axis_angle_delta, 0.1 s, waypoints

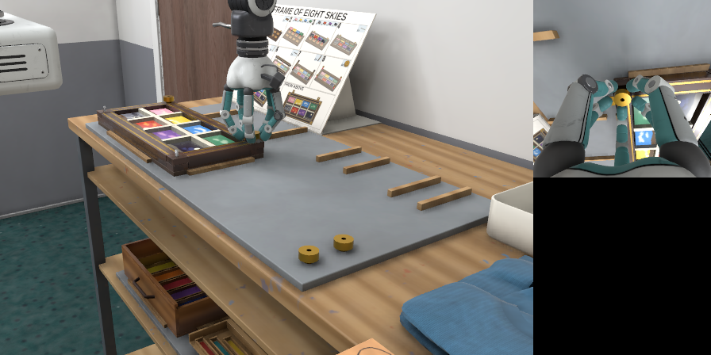R 546 38 63, 0 0 -100, -50 87 0, 33, tips 0 -24 146, 23 -8 147, 14 20 147, -15 20 147, -23 -8 146. Base. Camera -13 -855 369, 51 78 -36, 83 -55 0

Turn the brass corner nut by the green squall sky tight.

position: 0.0 0.1 -0.1; rotation: -0.01 0.00 1.00 15.0; gripper: 3.3; thumb: 0.0 0.1 0.0; index: 0.0 0.0 0.0; middle: 0.0 -0.1 0.0; ring: 0.0 0.0 0.0; little: -0.1 0.0 0.0
base: 0.0 0.0 0.0
